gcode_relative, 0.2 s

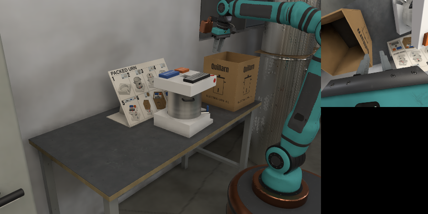R 522 -151 343, 20 -4 -98, 23 97 1, 30. Base. Camera -159 1285 646, 55 -74 -38, -80 -59 0

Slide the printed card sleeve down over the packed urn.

G91 G1 X-5.6 Y-21.6 Z-6.7 A-0.3 B0.1 C1.8 S30.2
